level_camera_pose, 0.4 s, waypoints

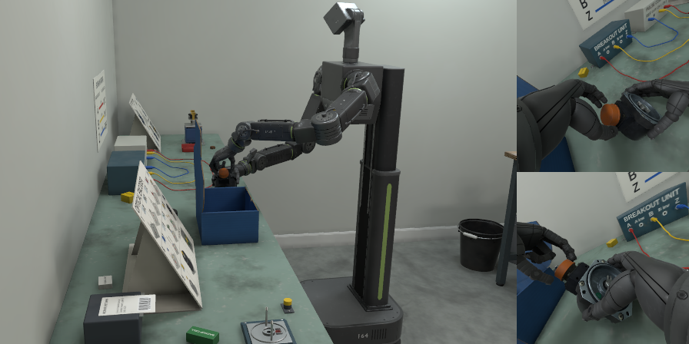R -114 588 1999, -12 33 -94, -99 -3 11, 81, tips 13 -6 104, 18 91 102, 3 86 106, -10 89 101, -23 93 82. L -119 530 1944, 4 96 26, 100 -1 -9, 44, tips 13 -11 105, 20 -68 105, 5 -68 106, -9 -33 53, -18 -33 48. Base. Camera 655, 1 26 96, 100 -2 0
R471647750488533406401497511081t500500500i500500500m500500500r500500500l500500500 L470633736504596526600499491044t500500500i500500500m500500500r500500500l500500500 B500500500

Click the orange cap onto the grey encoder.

R471647750488533406401497511067t495525501i500488504m500483500r501492502l502498501 L470628734504596526600499491044r500500501l501500502
